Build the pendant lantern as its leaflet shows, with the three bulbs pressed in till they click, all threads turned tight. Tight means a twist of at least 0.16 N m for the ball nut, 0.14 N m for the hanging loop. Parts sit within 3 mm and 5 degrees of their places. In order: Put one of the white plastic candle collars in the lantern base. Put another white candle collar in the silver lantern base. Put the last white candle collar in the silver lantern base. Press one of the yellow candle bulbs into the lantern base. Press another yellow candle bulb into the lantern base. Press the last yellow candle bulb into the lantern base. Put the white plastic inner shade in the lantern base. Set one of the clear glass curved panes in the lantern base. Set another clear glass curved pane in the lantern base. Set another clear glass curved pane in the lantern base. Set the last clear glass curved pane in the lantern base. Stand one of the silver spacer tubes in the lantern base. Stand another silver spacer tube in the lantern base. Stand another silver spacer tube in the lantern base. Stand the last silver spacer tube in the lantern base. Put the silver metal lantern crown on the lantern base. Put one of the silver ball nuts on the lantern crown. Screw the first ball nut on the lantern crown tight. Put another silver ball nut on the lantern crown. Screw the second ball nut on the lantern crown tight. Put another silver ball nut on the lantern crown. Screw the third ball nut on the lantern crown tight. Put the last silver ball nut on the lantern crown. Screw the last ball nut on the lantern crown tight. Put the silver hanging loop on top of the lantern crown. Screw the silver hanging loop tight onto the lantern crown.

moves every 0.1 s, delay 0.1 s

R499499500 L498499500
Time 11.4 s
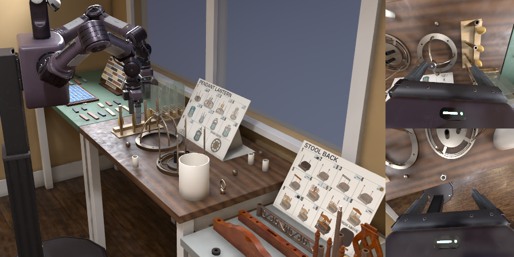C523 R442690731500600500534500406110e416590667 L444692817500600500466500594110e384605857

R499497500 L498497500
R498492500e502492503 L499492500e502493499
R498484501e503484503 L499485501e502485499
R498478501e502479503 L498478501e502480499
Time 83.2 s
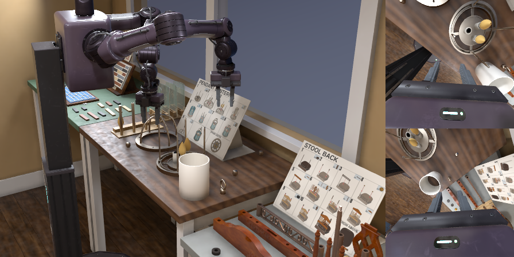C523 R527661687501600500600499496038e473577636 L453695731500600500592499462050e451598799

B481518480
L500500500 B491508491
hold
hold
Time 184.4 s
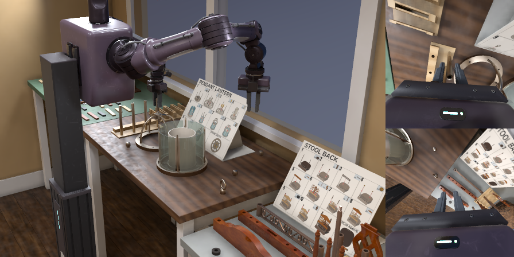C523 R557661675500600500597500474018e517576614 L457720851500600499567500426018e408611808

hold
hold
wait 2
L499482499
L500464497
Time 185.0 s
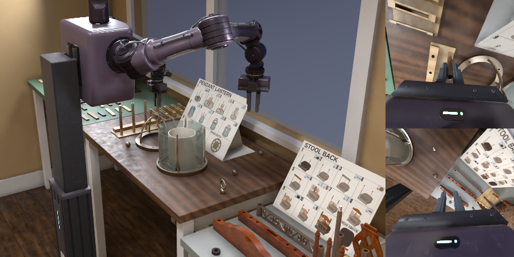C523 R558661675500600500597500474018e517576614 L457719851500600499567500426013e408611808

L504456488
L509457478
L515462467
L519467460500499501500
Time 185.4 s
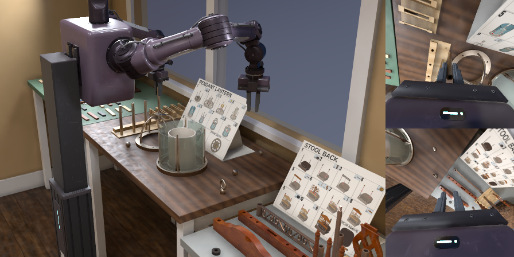C523 R557661675500600500597500474018e517576614 L460701845500600500567500426013e402602810

L521470457e507485498
L522471457
L522472456499499500500
L521474455e515485496
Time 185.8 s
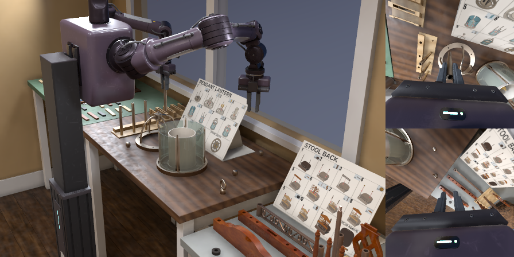C523 R558661675500600500597500474018e517576614 L471686824500600500568500427013e402594809

L522478454e521483494
L523482452500499500500e525487493
L523485451e529486490
L525485452e531486488
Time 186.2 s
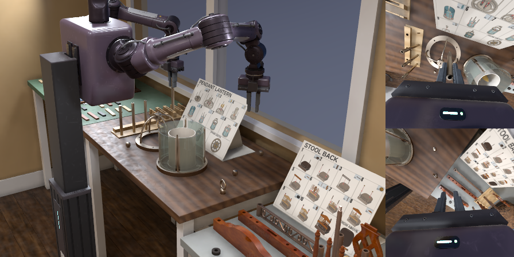C523 R557661675500600500597500474018e517575614 L480678806499600500569500428013e408589807

L524486452e531485486
L523486452499499500500e532484483
L523485452e532486481
L523486452e533485477
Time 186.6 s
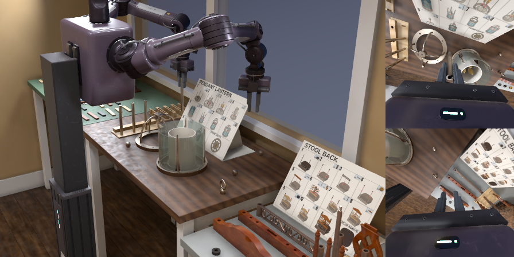C523 R558661675500600500597500474018e517576614 L493672781499600500570500428013e424580799

L523489452500499500500e534488475
L523493451e535496475
L524496451e535502474
L524498452500499499500e534501470
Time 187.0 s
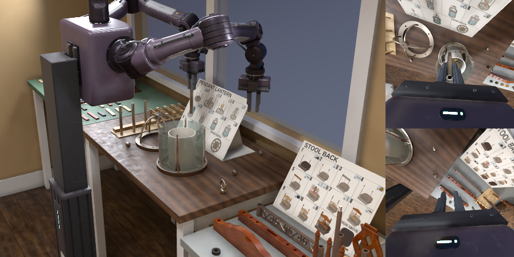C523 R558661675500600500597500474018e517575614 L503668762499600500571501429013e435576791

L524498452e532496464
L522498454e529496463
L515504465e523505472
L509510478499499500500e516509482
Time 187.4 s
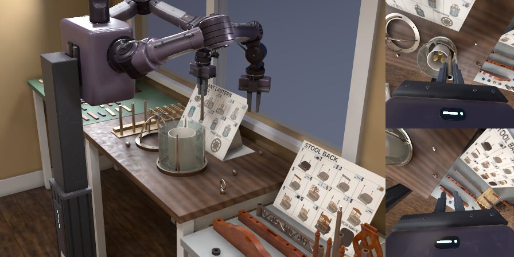C523 R558661675500600500597500474018e517575614 L514669740499600500571501430013e451576773

L504507491
hold
hold
hold
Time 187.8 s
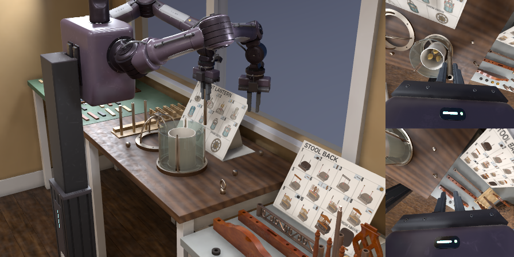C523 R558661675500600500597500474018e517575614 L516671737499600499572500430013e453577771

L498499499
hold
hold
L498500501
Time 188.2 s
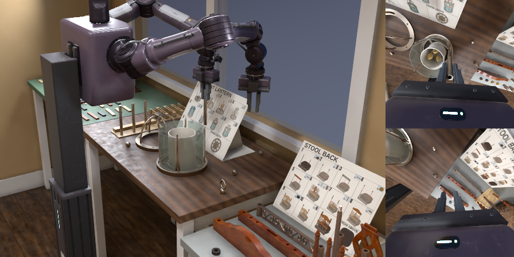C523 R558661675500600500597500474018e517575614 L516671737499600499572500430013e453577771

hold
hold
L497499501
L496499502
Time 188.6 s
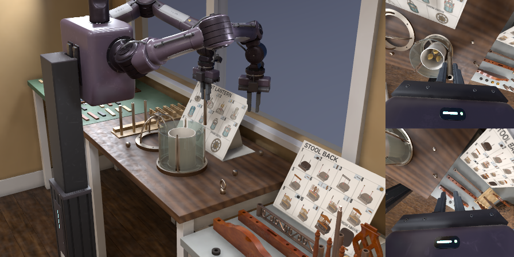C523 R558661675500600500597500474018e517575614 L515671738499600499572500430013e453577771

hold
hold
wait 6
L497506500500501499500
L497511500500500499500
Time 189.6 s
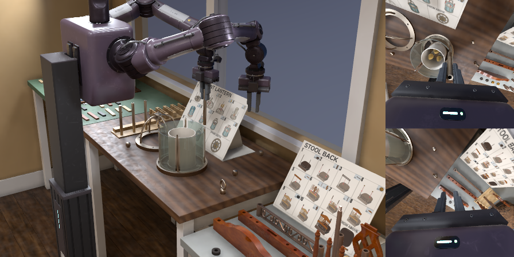C523 R558661675500600500597500474018e517575614 L515671738499600499572500430013e452578772

L498510501500495499500
L499507501500488500500
L498506500500476500500
L498505500500466500500
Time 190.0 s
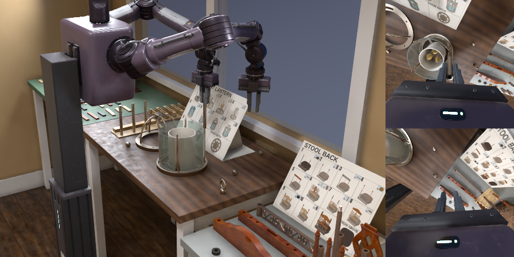C523 R558661675500600500597500474018e517575614 L515676738500600499577500437013e453580773

L498504501500467500500
L498503500500473500500
L498502500501485500500
L498500500
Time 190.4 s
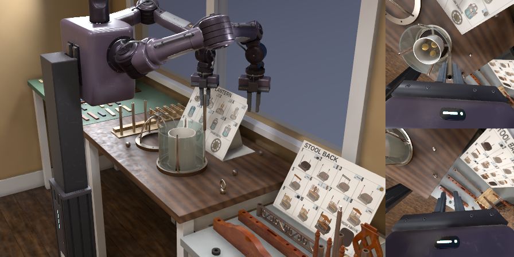C523 R558661675500600500597500474018e517575614 L515678738500600500598500479013e454586775

L498499500500500500500
hold
hold
hold
L498515501
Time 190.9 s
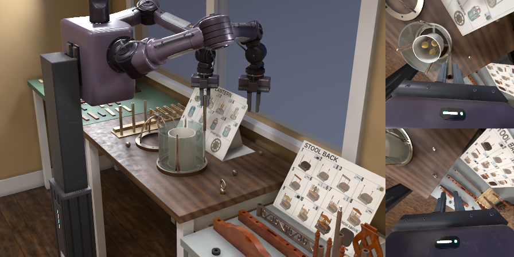C523 R558661675500600500597500474018e517575614 L515678738500600500599500483013e454586774

L498532500
L498543500e507523496
L498548501e509527492
L498550500e508530493
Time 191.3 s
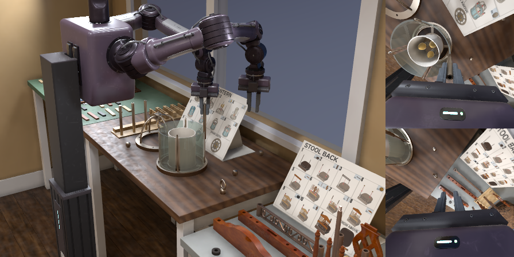C523 R558661675500600500597500474018e517575614 L515690738500600500599500483013e456593774

L498548500e508530490
L498539500e507524489
L498527500
L498518501
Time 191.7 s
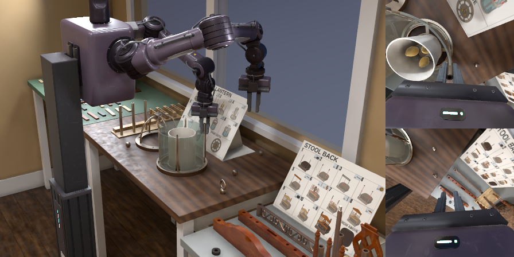C523 R558661675500600500597500474018e517575614 L515711738500600500599500483013e459604770

L498512500
L498505500
hold
hold
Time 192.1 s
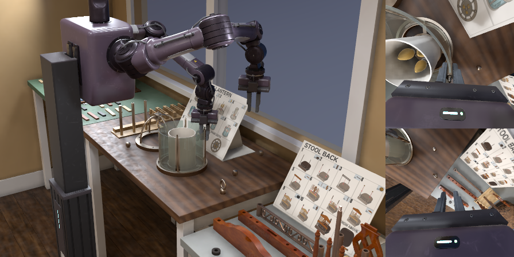C523 R558661675500600500597500474018e517575614 L515717738500600500598500483013e459608769

L498501501500499500511
hold
hold
hold
hold
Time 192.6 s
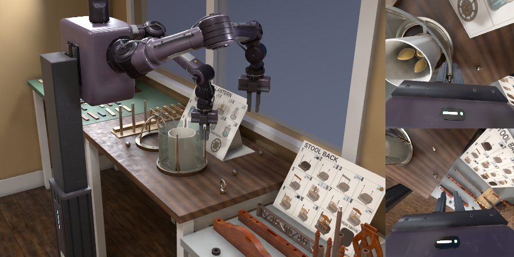C523 R558661675500600500597500474018e517575614 L515717738500600500599500483013e459608769

hold
L498491500
L498479500
L498468500
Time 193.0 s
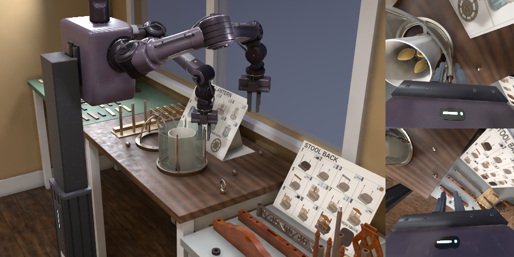C523 R558661675500600500597500474018e517575614 L515716738500600500599500483024e459608769

L498461500
L498461500500500500508
L498468500
L498479501
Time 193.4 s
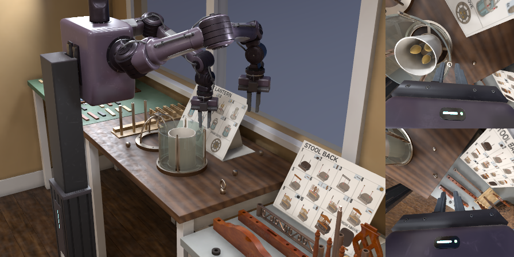C523 R558661675500600500597500474018e517575614 L515701738500600500599500484024e457599773

L498491501
hold
hold
hold
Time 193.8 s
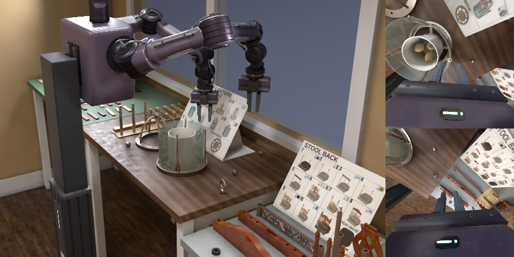C523 R558661675500600500597500474018e517575614 L515696738500600500599500483032e456596774

hold
hold
hold
L499499499
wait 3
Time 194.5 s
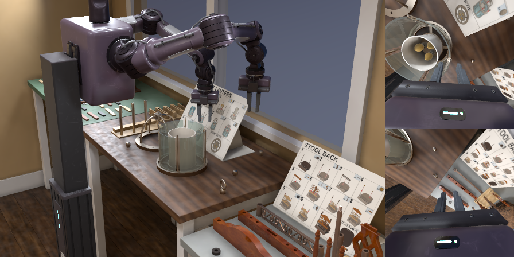C523 R558661675500600500597500474018e517575614 L515696738500600500599500483032e457596773

B499499505
B498495518
B496489535
B494484550
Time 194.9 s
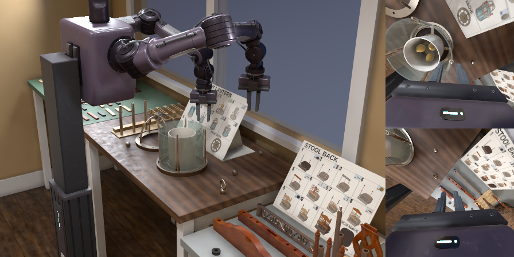C523 R558661681500600500598500480018e521575618 L512696741500600500599500489032e452596773

B492482558
B493483558
B494485550
B496489536
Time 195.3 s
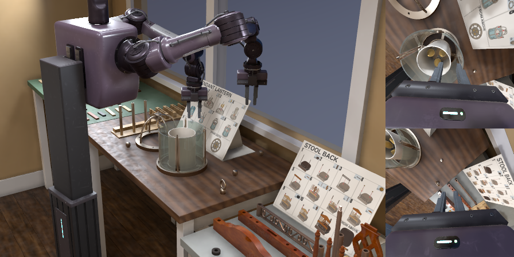C523 R557661696500600500600500495018e529575627 L503695749500600500600500504032e440596772

B498495518
hold
hold
hold
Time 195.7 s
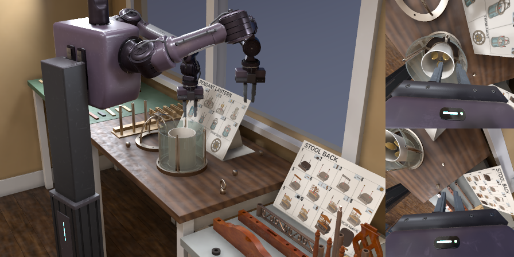C523 R557661702500600500600500500018e533575633 L500696752500600500600500509032e434596771

hold
hold
hold
hold
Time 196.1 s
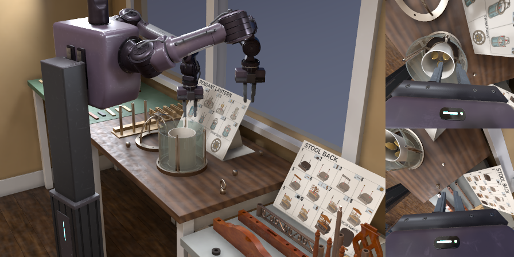C523 R557661702500600500600500500018e533575633 L499695752500600500600500509032e434596771

hold
L489500514500499500500
L480501528500497500500
L474501537500496500500
L470502542500496500500
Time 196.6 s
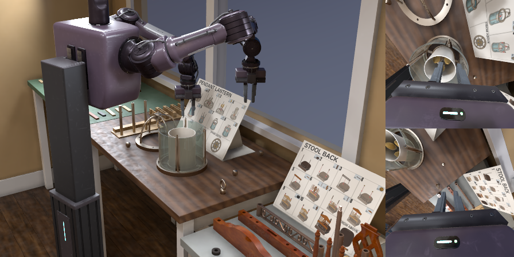C523 R557661702500600500600500500018e533575633 L496696758500600500599500511032e430596775

L469502544500496500500
L470502544500496500500e474497515
L471502544500496500500
L471501543500496500500
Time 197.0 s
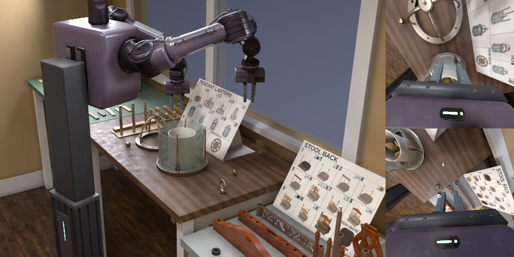C523 R557661702500600500600500500018e533575633 L483697777500600500598500518032e416595784

L470501543500496500500
L470502544500496500500
L470502544500496500500
L470502544500496500500e483501505
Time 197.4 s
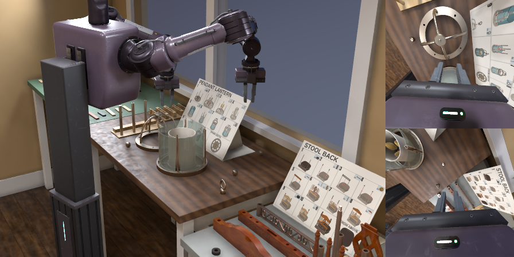C523 R557661702500600500600500500018e533575633 L469698800500600500597500524032e402595790

L470502544500496500500e485501504
L471501543500496500500e486507504
L471502543500496500500e491512503
L470503543501496500500e494509502
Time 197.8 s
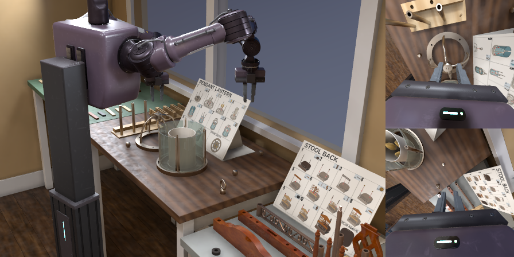C523 R557661702500600500600500500018e533575633 L457699819500600499595500530032e394597792

L471504543501495500500e498511502
L472506540500496500500e505515500
L478508531500497500500e509516498
L486509520e512512499
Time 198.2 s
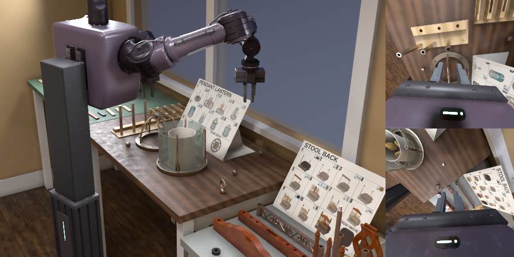C523 R556661702500600500600500500018e533575633 L446701836500600499593500536032e393600792

L493506508501499500500e509507499
L498500501e506504499
hold
hold
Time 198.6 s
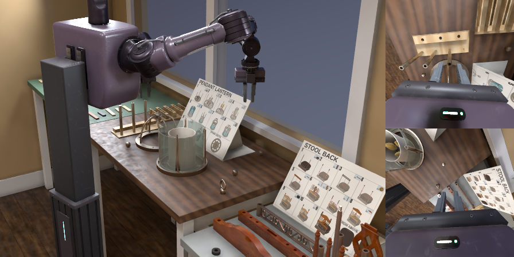C523 R557661702500600500600500500018e533575633 L442704842500600500593500537032e394603792

hold
hold
hold
hold
hold
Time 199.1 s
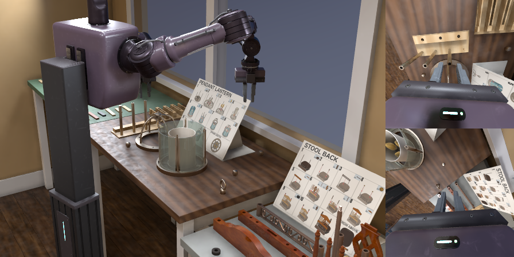C523 R557661702500600500600500500018e533575633 L442704842500600500593500537032e394603792

L499499498
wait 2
L499509497
L499520496
L499525497
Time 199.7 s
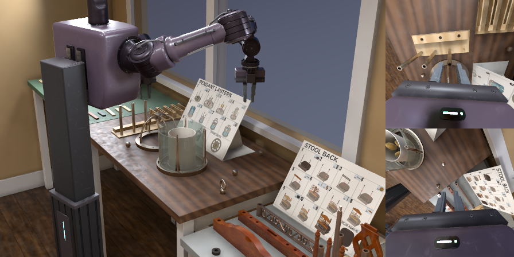C523 R556661702500600500600500500018e533575633 L442707842500600500593500537032e395604792

L499524498
L499522498500500500500
L499519498
L499511499
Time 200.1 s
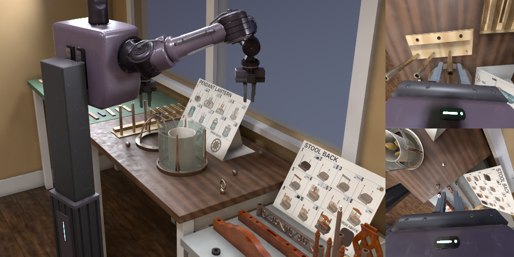C523 R557661702500600500600500500018e533575633 L443719841500600500593500538032e399613790

hold
hold
L498498498500500500468
hold
hold
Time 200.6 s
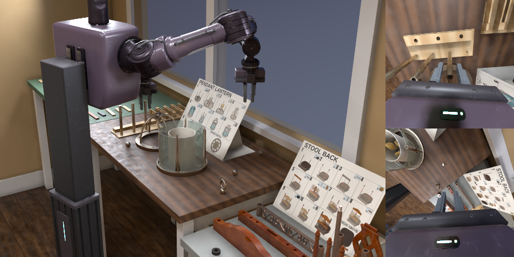C523 R557661702500600500600500500018e533575633 L442720842500600500593500538032e400613790

hold
hold
hold
hold
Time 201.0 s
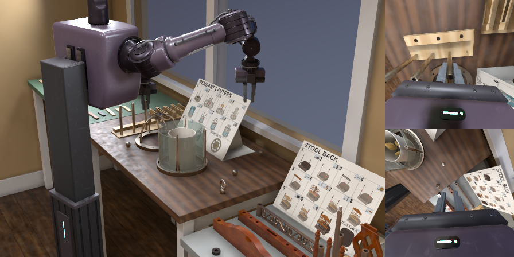C523 R557661702500600500600500500018e533575633 L443720842500600500593500537014e400613790

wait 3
L499483498
L499467497
L502456493500499500500
L506453486500498500500
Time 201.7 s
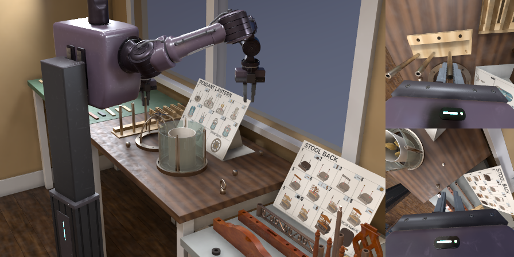C523 R557661702500600500600500500018e533575633 L443713842500600500593500537013e397609791

L512454479500496500500
L516458473499496500500e499477499
L519462470499496500500
L521465468500495500500
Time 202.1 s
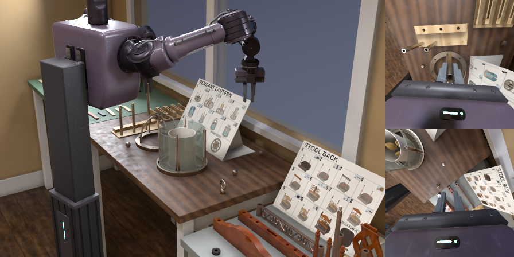C523 R556661702500600500600500500018e533575633 L449691832500600500591500542013e390595792

L524470464500494500500
L525475461499494500500e516483495
L526481459499494500500e520483494
L527484458500494500500e522485493
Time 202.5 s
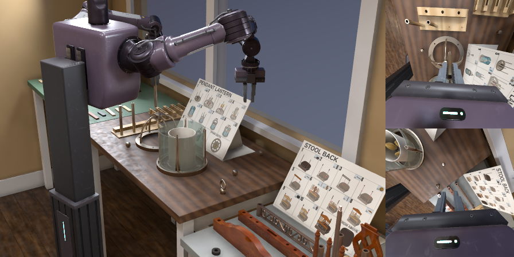C523 R557661702500600500600500500018e533575633 L459680818500600500587500549013e392589791

L528487457500494500500e525488492
L528490458500494500500e528488490
L528491457499493500500e529491489
L528491457499493500500e528495489
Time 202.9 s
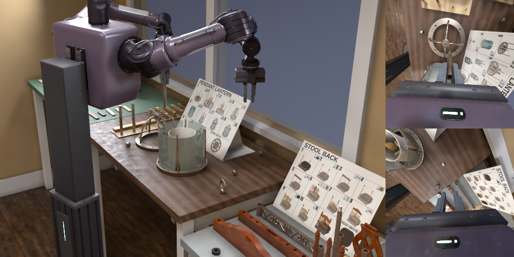C523 R557661702500600500600500500018e533575633 L473674797500600500581500559013e404582786

L528491458500494500500e529492486
L527492458500494500500e531491483
L527492458500493500500e530496483
L526493460500494499500e529496482
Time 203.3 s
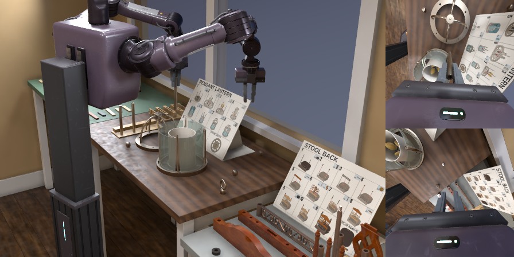C523 R557661702500600500600500500018e533575633 L486670778500600500574500567013e416578780

L519500471500496499500e524497484
L511506482499497499500e518502489
L503506492
L499502498
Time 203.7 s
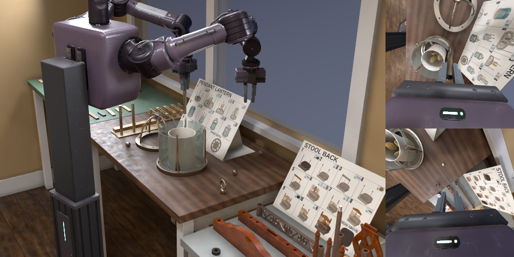C523 R557661702500600500600500500018e533575633 L494670767500600500570500571013e423577775

L498499500500500500500
hold
L498499499
hold
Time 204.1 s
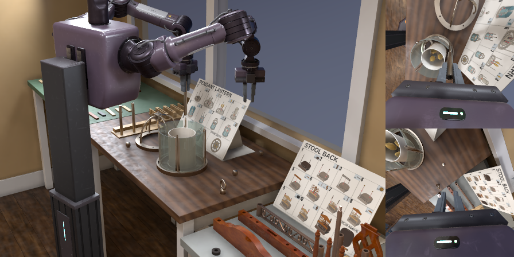C523 R557661702500600500600500500018e533575633 L494671767500600499570500571013e423578775

hold
hold
hold
hold
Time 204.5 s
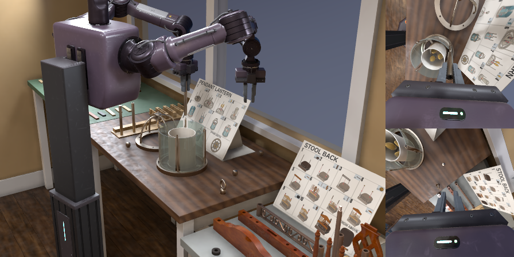C523 R557661702500600500600500500018e533575633 L495671766500600499570500571013e423578775

L497499500
L497499501
hold
hold
